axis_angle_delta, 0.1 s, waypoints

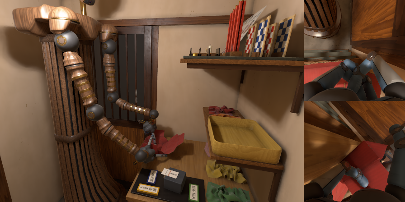R 511 72 851, 0 88 -48, 0 48 88, 88, tips 0 33 118, 129 0 168, 0 140 160, -130 0 168. L 406 311 877, -30 26 -92, -70 59 40, 118, tips 0 -2 94, -16 -3 86, -2 -140 161, 24 1 133. Base. Camera 815 -1073 1624, -25 93 -26, 97 26 2

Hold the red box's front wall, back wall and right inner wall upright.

right position: 0.1 0.0 0.0; rotation: -0.97 -0.23 -0.02 0.4; gripper: 9.3; thumb: 0.0 -0.6 0.5; index: -0.4 0.0 0.2; middle: -0.1 0.0 0.0; ring: 0.4 0.0 0.3
left position: -0.3 0.2 -0.5; rotation: 0.60 0.80 0.03 3.4; gripper: 13.2; thumb: 0.0 1.3 7.1; index: 2.9 0.1 -5.9; middle: 0.5 -0.2 -0.1; ring: 0.4 -0.1 -0.8
base: 0.0 0.0 0.0
